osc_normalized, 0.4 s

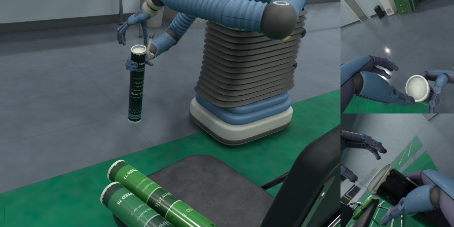R 687 -6 500, 17 98 6, 98 -17 -4, 57, tips 10 9 146, 22 83 141, 7 77 141, -9 81 137. L 711 -6 611, -18 -15 -97, -82 57 7, 85, tips 18 -17 148, 23 -111 142, 6 -124 142, -11 -104 138. Camera 1384 1251 1080, -49 -71 -50, -84 53 7

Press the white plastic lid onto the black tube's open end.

[0.000, 0.003, 0.000, 0.000, 0.000, 0.000, 0.27, 0.000, 0.000, 0.000, 0.000, 0.000, 0.000, 0.000, 0.000, 0.000, 0.000, 0.000, 0.000, 0.022, 0.038, -0.037, -0.134, 0.017, -0.714, -0.42, 0.001, -0.017, 0.000, 0.000, 0.000, 0.000, 0.000, 0.000, 0.000, 0.000, 0.000, 0.000]
